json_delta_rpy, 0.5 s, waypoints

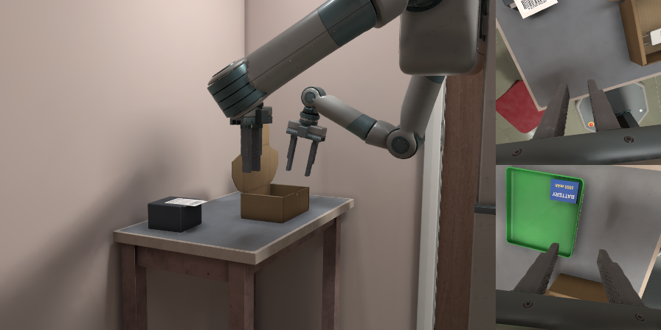R 564 -341 116, 20 0 -98, -98 0 -20, 61. L 510 113 183, 0 0 -100, -17 -98 0, 30. Base. Camera -192 1446 392, 47 -87 -13, -88 -47 0

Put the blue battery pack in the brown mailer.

{"right": {"position": {"x": 77.0, "y": -89.9, "z": -24.8}, "rotation": {"roll": -0.1, "pitch": 13.3, "yaw": 0.1}, "grip": 0.53}, "left": {"position": {"x": 0.1, "y": -0.1, "z": -0.1}}, "base": {"forward": -0.1, "left": 0.1, "turn_left": 0.0}}
